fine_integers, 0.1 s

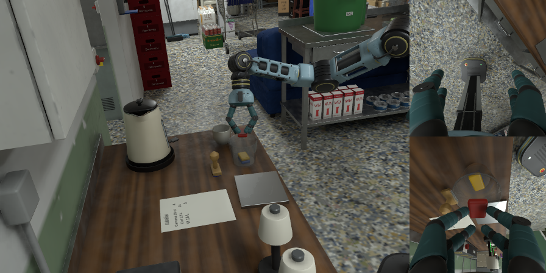R 337 -624 132, 38 22 -90, -50 86 0, 28, tips 18 -22 131, 19 22 131, -19 13 129, -19 -12 129. L 406 -67 322, 0 0 -100, 0 -100 0, 112, tips 19 66 131, 19 -66 131, -19 -66 131, -19 66 131. Camera 1254 -21 690, -68 -57 -46, -60 80 -10
33706,-62376,13232,-7033,26026,1635,2758,1813,-2159,13073,1857,2219,13103,-1857,1334,12868,-1857,-1168,12910,40597,-6740,32156,-31391,-13,46,11170,1857,6612,13103,1857,-6615,13100,-1857,-6615,13101,-1857,6616,13100

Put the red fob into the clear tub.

33521,-62506,13217,-7058,26084,1640,1281,1913,-1859,12972,1757,1519,12903,-1857,1534,12968,-1857,-1368,12910,40614,-6722,32140,-31398,-12,24,11170,1857,6612,13103,1857,-6615,13100,-1857,-6615,13101,-1857,6616,13100
